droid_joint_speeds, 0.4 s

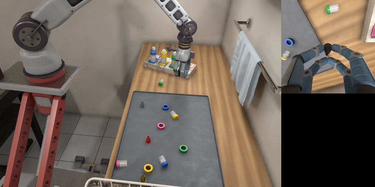R joints 68 53 85 0 42 -48, 424 -600 120, 0 0 -100, 94 -33 0, 15, tips 18 -16 146, 18 15 146, -18 5 146, -18 -7 146. Torso joints 562. Base. Camera -582 -596 739, 78 17 -60, 20 -98 -1

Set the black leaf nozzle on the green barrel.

[-0.37, 0.06, -0.36, -0.02, 0.30, 0.00, 1.00, 0.000, 0.000, 0.000, 0.000, 0.000, 0.000, 0.000, 0.000, 0.000, 0.000, 0.000, 0.000, 0.000, 0.000, 0.000, 0.000]
